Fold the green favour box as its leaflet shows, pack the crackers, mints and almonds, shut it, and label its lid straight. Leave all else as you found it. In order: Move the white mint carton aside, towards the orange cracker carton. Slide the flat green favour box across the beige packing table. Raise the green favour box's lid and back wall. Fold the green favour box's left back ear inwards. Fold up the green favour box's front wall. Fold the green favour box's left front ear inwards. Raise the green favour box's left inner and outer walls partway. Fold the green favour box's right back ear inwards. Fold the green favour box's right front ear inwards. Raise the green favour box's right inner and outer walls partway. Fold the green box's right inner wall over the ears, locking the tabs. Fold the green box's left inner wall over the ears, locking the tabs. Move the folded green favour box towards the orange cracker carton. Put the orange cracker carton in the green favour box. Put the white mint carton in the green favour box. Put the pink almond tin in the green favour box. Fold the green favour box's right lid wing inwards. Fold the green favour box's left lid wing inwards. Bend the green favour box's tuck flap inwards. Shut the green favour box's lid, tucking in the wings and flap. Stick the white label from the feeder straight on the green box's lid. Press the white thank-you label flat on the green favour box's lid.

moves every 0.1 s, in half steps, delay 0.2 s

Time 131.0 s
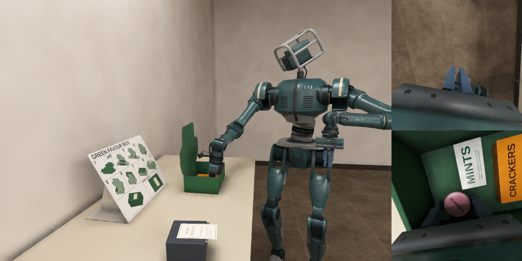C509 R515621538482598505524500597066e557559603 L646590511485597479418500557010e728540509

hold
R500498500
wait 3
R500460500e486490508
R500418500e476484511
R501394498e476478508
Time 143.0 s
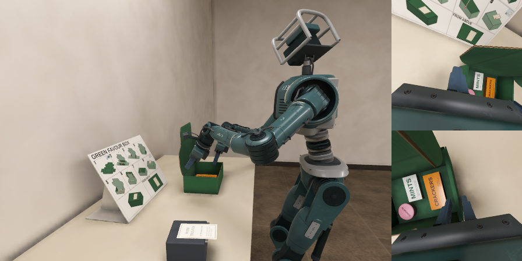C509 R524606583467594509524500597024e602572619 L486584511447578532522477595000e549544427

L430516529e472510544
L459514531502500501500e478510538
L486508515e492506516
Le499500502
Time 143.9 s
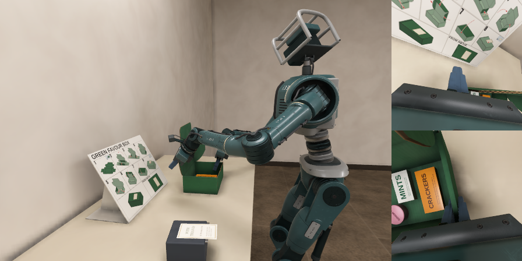C509 R525613583467594508524500597009e605574618 L469584513441571538523469592000e547545431

L550498508
L554498513
L559500526
L567502540
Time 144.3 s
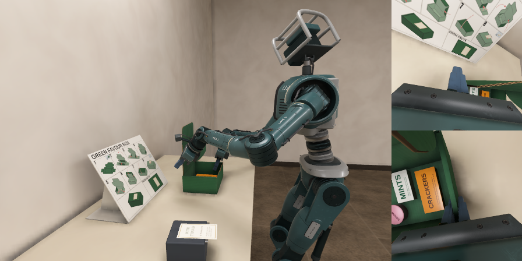C509 R525613583467594508525500597009e605574618 L478584513440571537521470593000e549546428

L565504554
L557506560
L537502569499502494500e479516551
L515498576498504492500e468508565
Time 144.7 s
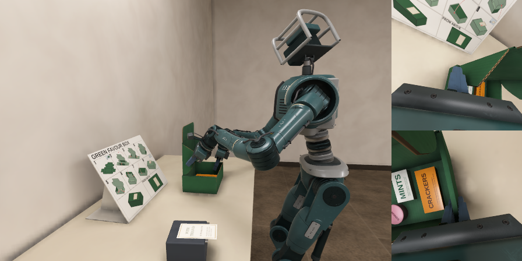C509 R525613583467594509524500597009e605574618 L491584523440571537521469593000e550551432

L487496577499504490500e463502573
L468500572499504490500e464498575
L451504562499504490500
L446508548
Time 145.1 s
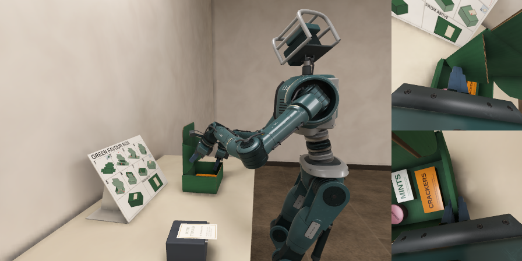C509 R525613583467594509525500597009e605574618 L490584538445575537521469593000e543552446

L462506526499502497500
hold
hold
L503502495
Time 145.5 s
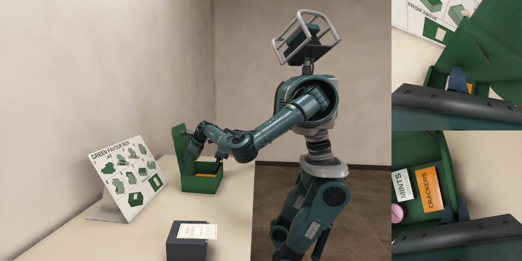C509 R525613583467594509526499597009e605574618 L483585544448577538522469593000e540551454

L529500473501498503500
R499502497498496499510 L556498446501498506500
R497498498498496499506 L554498416502496511500
R492492497500496500515 L534494406501498513510e543490399
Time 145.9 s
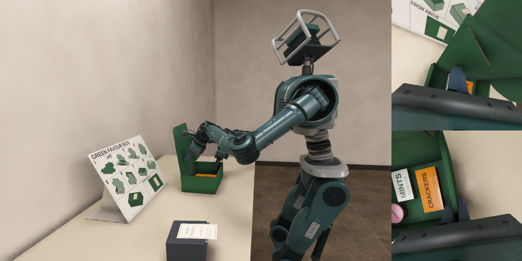C509 R525613583467594509525500597011e605574618 L489585539447576538522469593000e543552447

R491478499500496500500 L521476419496510514508
R494464498500496500508 L517456444490524515512
R496438500 L515442472488532516500
R498418503498500499515 L518440490486534515509
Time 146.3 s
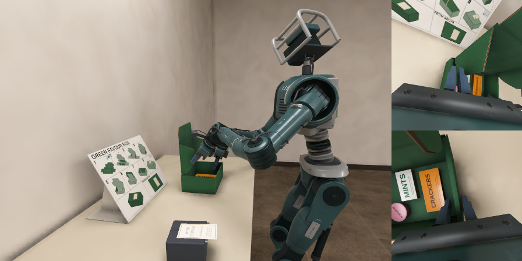C509 R523609582467594508523500597028e603573618 L494580522442571540531474591009e550547429

R497434512494500498500 L518440497485534512500
R499468521489500495521 L519442500485532512505
R497494527485500493500 L516442505485532512500
R496504528484500495521 L512444510485534512506
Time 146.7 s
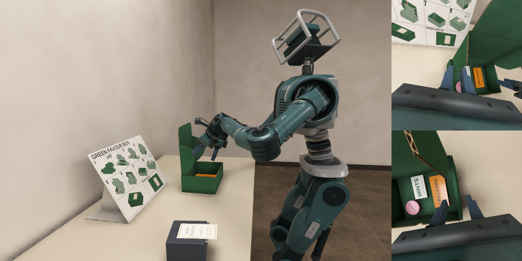C509 R523597584468595503522504597052e600570620 L498567521445569547555487583023e549539424

R498510529484498495500 L507446519485534512500
R499512528484498495522 L502450527485534512504
R496512528484498495500 L497454538485534512500e471470524
R496510528486500496522 L490456546487534513505
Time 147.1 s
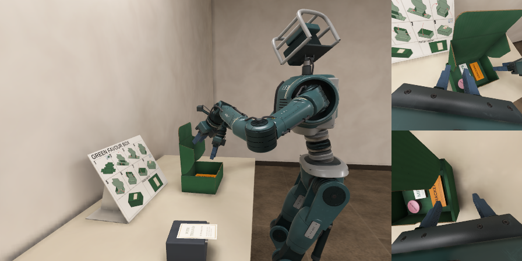C509 R522598590472596492522515597081e603569623 L500555525451570552574501567033e546533425

R498510529487500494500 L488458552487534513500
R499512528485498493513 L489460550485534512505
R498520522489498495500 L488458549485532512500
R498528515492500497500 L488458549487532513504
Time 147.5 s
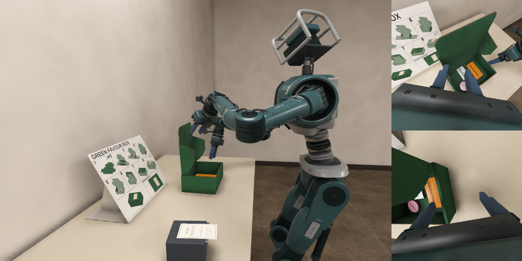C509 R522600596476595481522524595110e604568626 L498547535458571556588515546043e539527433

R500532507 L487460551487534513500
R502532501498500499500 L486462552485534512500
R500532500 L480468558485534512500
R502540501 L471478564486534515500
